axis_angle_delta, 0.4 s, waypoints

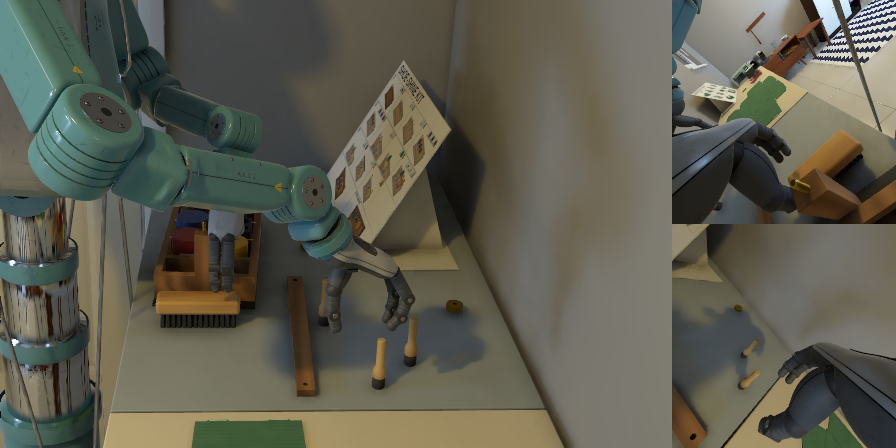R 486 -311 133, 0 0 -100, 98 20 0, 59, tips 15 9 124, 24 83 125, 7 84 125. L 294 -91 86, 0 0 -100, 0 100 0, 48, tips 15 -15 124, 24 -78 125, 6 -78 125. Base. Camera 325 -1461 800, 9 91 -41, 100 -8 5

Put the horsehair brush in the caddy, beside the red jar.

right position: 0.0 0.0 0.0; rotation: 0.83 0.32 0.46 0.1; gripper: 5.9; thumb: 0.0 0.0 0.0; index: 0.0 -0.1 0.0; middle: 0.0 0.0 0.0
left position: 0.0 0.0 -3.6; rotation: -0.44 -0.89 -0.14 0.3; gripper: 4.8; thumb: 0.0 0.0 0.0; index: 0.0 0.0 0.0; middle: 0.0 0.1 0.0
base: 0.0 0.0 0.0
